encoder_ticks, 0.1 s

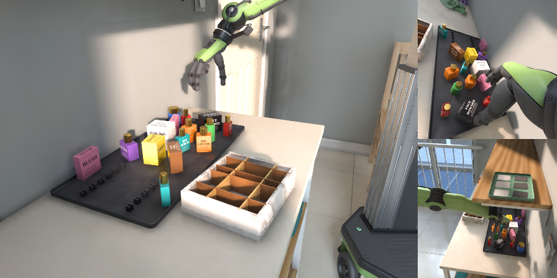R joints -61 75 23 35 128, 54 -839 946, 0 3 -100, 49 -87 -2, 82, tips 15 -2 125, 24 95 126, 6 95 126, -10 40 66. Torso joints 777. Base. Camera 1018 -812 1189, -91 -3 -41, -3 100 -1
1354,2903,2315,2448,3509,82,15,-2,125,24,95,126,6,95,126,-10,40,66,777,0,0,2048

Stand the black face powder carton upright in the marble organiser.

1351,2905,2311,2453,3513,82,15,-2,125,24,95,126,6,95,126,-10,40,65,757,0,0,2048
